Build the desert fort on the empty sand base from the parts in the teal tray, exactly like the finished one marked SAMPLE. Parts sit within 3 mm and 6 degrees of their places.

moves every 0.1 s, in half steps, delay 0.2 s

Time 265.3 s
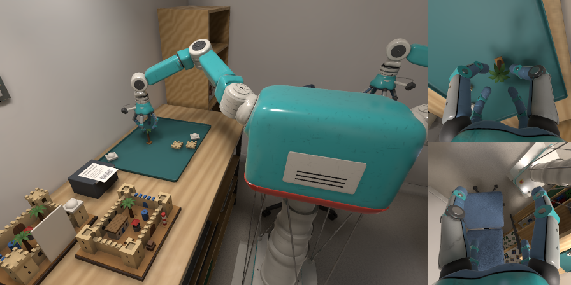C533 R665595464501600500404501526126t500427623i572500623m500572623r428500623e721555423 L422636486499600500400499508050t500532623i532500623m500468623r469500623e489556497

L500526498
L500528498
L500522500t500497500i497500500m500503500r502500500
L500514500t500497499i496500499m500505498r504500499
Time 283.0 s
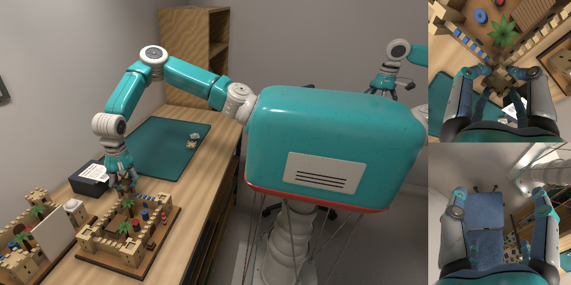C533 R665595464501600500404501526126t500427623i572500623m500572623r428500623e721556423 L429634387499600498472498404039t500527623i526500623m500474623r474500623e450554453

L502516500
L500510498
hold
hold
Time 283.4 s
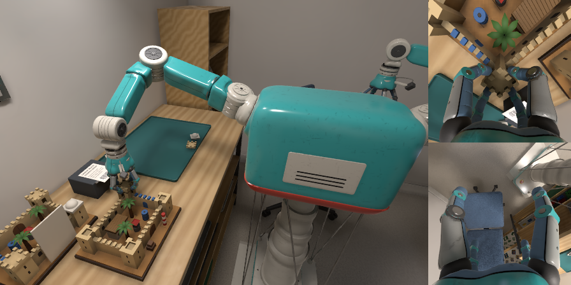C533 R665595464501600500404501526126t500427623i572500623m500572623r428500623e721556423 L429637387500600497472497404039t500527623i526500623m500474623r474500623e450555452

hold
L500500500
Lt500493498i490501497m500510497r509501498
Lt500498499i497500499m500503499r503500499
Lt500501500i501500500m500499500r499500500
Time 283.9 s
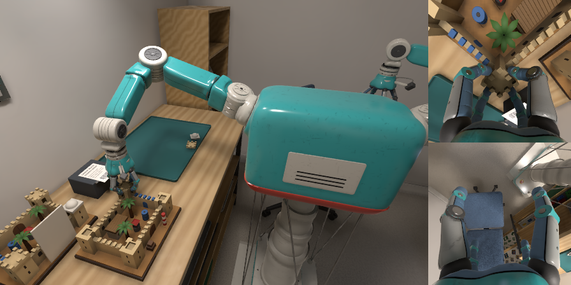C533 R665595464501600500404501526126t500427623i572500623m500572623r428500623e721556423 L429638387500600497472497404039t500527623i526500623m500474623r474500623e449555452

Lt500502500i502500500m500498500r498500500
Lt500503500i503500500m500497500r497500500
Lt500504500i504500500m500496500r496500500
Lt500507500i507500500m500492500r493500500
L500498498t500505500
hold
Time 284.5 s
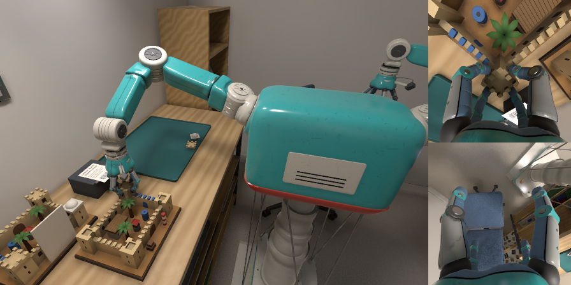C533 R665595464501600500404501526126t500427623i572500623m500572623r428500623e721556423 L429638387500600497472497404046t500530623i530500623m500471623r470500623e449555452

Lm500498500
L500494500
L502480504
L506462513500504500500
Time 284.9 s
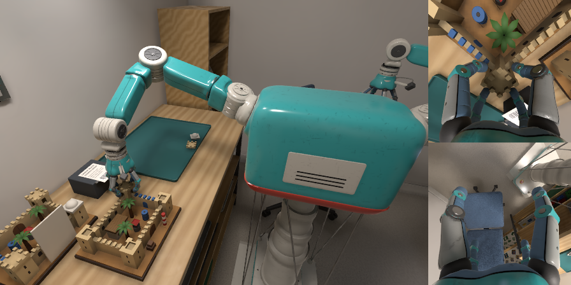C533 R665595464501600500404501526126t500427623i572500623m500572623r428500623e721556423 L429638387500600497472497404057t500535623i535500623m500464623r465500623e449555452

L512448543500512500500
L519442572500520498500
L528448593502526498500
L531458603502528500500
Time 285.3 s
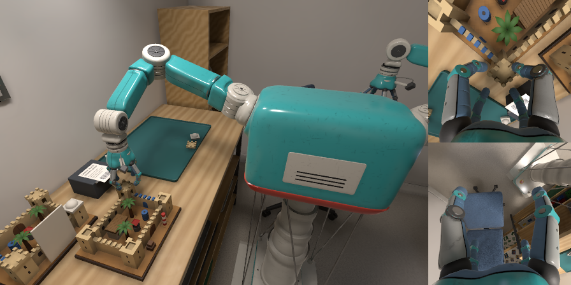C533 R665595464501600500404501526126t500427623i572500623m500572623r428500623e721556423 L431631391500600497468497405058t500535623i536500623m500464623r465500623e452553458

L534470609502530500500
L535476612502530500500
L537482614502528500500
L537488612500528500500
